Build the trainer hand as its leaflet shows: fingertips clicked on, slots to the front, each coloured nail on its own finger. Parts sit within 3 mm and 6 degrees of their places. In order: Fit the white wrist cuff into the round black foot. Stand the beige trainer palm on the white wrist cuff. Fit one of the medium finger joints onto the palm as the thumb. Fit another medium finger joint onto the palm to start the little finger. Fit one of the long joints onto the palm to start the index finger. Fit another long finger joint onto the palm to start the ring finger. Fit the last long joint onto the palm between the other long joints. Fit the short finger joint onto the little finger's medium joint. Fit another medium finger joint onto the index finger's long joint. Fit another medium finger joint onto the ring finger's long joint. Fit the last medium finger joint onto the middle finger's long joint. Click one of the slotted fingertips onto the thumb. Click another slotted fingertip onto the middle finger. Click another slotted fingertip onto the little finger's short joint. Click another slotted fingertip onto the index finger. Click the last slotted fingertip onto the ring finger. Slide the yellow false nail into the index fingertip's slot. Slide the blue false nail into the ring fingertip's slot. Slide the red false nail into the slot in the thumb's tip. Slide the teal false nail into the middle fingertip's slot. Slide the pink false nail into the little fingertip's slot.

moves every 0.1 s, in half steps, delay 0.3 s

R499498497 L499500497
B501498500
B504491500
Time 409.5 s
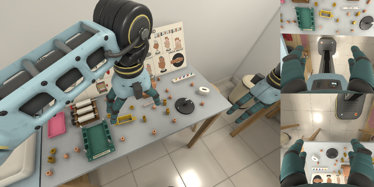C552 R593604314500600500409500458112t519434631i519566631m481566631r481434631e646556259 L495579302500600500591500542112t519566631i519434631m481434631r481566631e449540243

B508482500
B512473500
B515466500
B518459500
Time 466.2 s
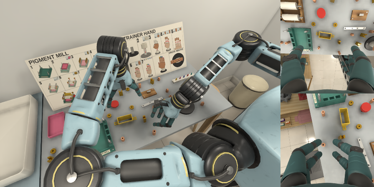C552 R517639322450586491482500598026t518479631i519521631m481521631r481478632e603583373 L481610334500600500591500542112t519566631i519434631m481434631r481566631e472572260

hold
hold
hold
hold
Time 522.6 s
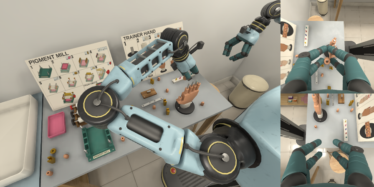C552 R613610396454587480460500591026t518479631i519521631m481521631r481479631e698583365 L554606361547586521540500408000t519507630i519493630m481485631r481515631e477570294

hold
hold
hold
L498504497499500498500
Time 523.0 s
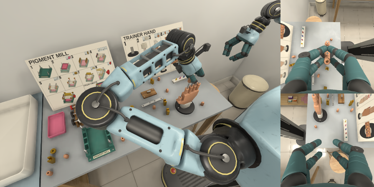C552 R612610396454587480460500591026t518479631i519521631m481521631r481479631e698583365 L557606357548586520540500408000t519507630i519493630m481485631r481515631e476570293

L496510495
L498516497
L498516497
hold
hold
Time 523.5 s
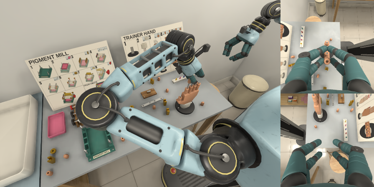C552 R613610396454587480460500591026t518479631i519521631m481521631r481479631e698583365 L557606357548585520540499408000t519507630i519493630m481485631r481515631e476570293

hold
L500500497
hold
hold
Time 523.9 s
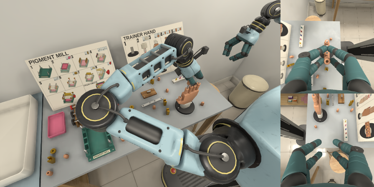C552 R612610396454587480460500591026t518479631i519521631m481521631r481479631e698583365 L556608357548585520540499408000t519507630i519493630m481485631r481515631e476571292

hold
L500510497
L500522497e499500498
L500532497
L500534497
L500530497
L499524498
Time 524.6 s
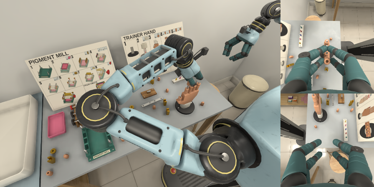C552 R612610396454587480460500591026t518479631i519521631m481521631r481479631e698583365 L556610356548585520540499408000t519507630i519493630m481485631r481515631e476572292

Lt500502500i500499499m500503498r500497498
Lt500509501i500491501m500498500r500502500
Lt500513501i500487501m500495500r500506500
Lt500512501i500488501m500494500r500506500
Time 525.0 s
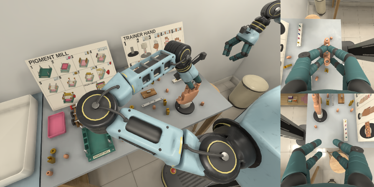C552 R612610396454587480460500591026t518479631i519521631m481521631r481479631e698583365 L557615357548585520540499408000t519507630i519493630m481485631r481515631e475573292

hold
Lm500498500
hold
L500496497i500499500
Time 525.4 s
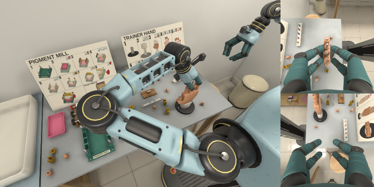C552 R612610396454587480460500591026t518479631i519521631m481521631r481479631e698583365 L556616357548585520540499408019t519518631i519483631m481481631r481519631e475573292

L499480496
L496464495500498503500
L486452488494484512500
L471452479487466525500
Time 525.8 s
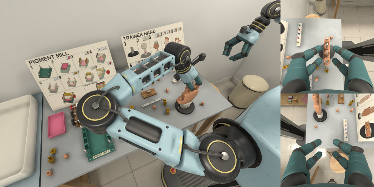C552 R612610396454587480460500591026t518479631i519521631m481521631r481479631e698583365 L556616357548585520540499408026t519521631i519479631m481479631r481521631e475573292

L459470471478452537500
L451490467471444543500
L447506465466440544500e526448520
L444516468462436542500e527450522
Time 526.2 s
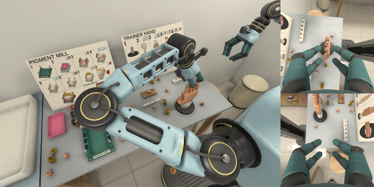C552 R612610396454587480460500591026t518479631i519521631m481521631r481479631e698583365 L553609355539590521549498413026t519521631i519479631m481479631r481521631e476569292

L440522466460434536500
L438528463459432532500
L435530462460430526500
L434532461460428521500
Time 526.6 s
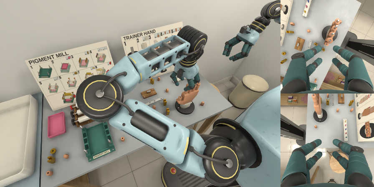C552 R613610396454587480460500591026t518479631i519521631m481521631r481479631e698583365 L546610350515598513572498431026t519521631i519479631m481479631r481521631e479561294

L431534460460426516500
L427534458460424511500
L425536457464422506500e480520468
L424536455468420502500
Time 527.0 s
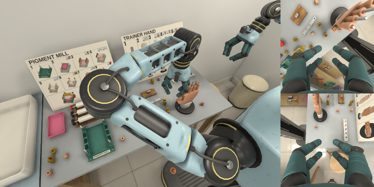C552 R613610396454587480460500591026t518479631i519521631m481521631r481479631e698583365 L534615344498600490595499468026t519521631i519479631m481479631r481521631e481559295

L422538452477418500500
L419538452484418500500
L421538450496418501500
L421538450502418503500
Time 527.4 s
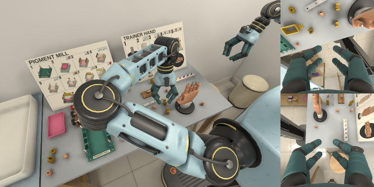C552 R612610396454587480460500591026t518479631i519521631m481521631r481479631e698583365 L522621337505596471599499512026t519521631i519479631m481479631r481521631e478562290

L422538449510418510500
L425536450514420515500
L429536452517422522500
L431534455519424528500
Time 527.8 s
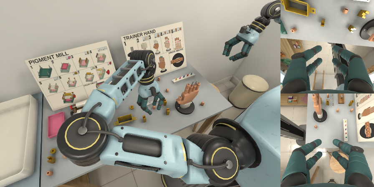C552 R612610396454587480460500591026t518479631i519521631m481521631r481479631e698583365 L511626330517595473586499550026t519521631i519479631m481479631r481521631e472570275

L434534455519424534500
L435532457518426539500
L438532457515428544500
L441532460511430550500
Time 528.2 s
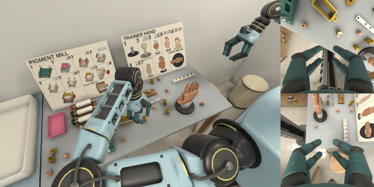C552 R612610396454587480460500591026t518479631i519521631m481521631r481479631e698583365 L497633322514599491552500586026t519521631i519479631m481479631r481521631e472580255

L442532462507432551500e518526465
L443532463502434554500
L444532465498436555500
L447536468493438556500
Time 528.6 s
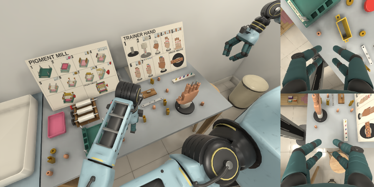C552 R612610396454587480460500591026t518479631i519521631m481521631r481479631e698583365 L487638316492600500514501599026t519521631i519479631m481479631r481521631e477589241

L451544473491446550500
L460554478491454543500
L473554485492470529500
L487546490495484517500
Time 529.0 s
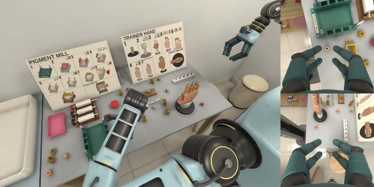C552 R612610396454587480460500591026t518479631i519521631m481521631r481479631e698583365 L477644310465593491477501597026t519521631i519479631m481479631r481521631e477590241

L495528494
L499514496500498503500
hold
hold
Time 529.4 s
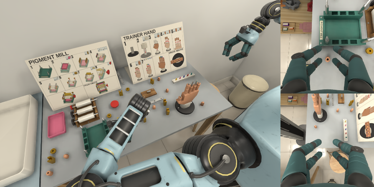C552 R612610396454587480460500591026t518479631i519521631m481521631r481479631e698583365 L472652308454586480461500592026t519521631i519479631m481479631r481521631e474587248

hold
hold
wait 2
L503498500
hold
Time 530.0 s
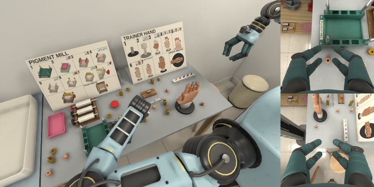C552 R612610396454587480460500591026t518479631i519521631m481521631r481479631e698583365 L472653307453586480460500592026t519521631i519479631m481479631r481521631e474587249

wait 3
L500510500
L501520502
L501530502
L501534502
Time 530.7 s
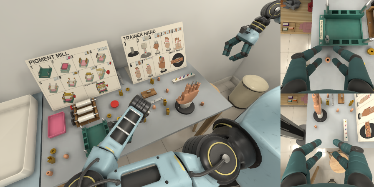C552 R612610396454587480460500591026t518479631i519521631m481521631r481479631e698583365 L472653308453586480460500592026t519521631i519479631m481479631r481521631e474587249

L502532499
L502526499
hold
hold
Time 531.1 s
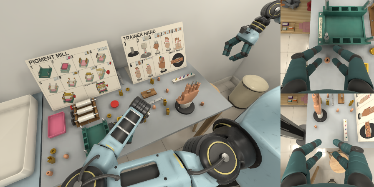C552 R612610396454587480460500591026t518479631i519521631m481521631r481479631e698583365 L472657308453586479460500592026t519521631i519479631m481479631r481521631e473587251

hold
Lt500494500i500506500m500505500r500495500
hold
Lt500494500m500505500r500495500
